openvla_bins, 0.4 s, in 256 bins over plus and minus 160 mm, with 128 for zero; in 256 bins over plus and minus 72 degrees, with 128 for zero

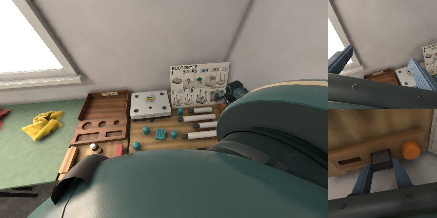R 441 6 737, 33 58 75, -5 -78 63, 39. L -330 -141 117, 6 -64 76, 92 34 21, 110. Base. Head -32 50. Camera 1419, 0 -64 -77

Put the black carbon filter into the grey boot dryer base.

97 101 105 127 120 118 79 128 128 128 128 128 128 255 128 128 128 128 128
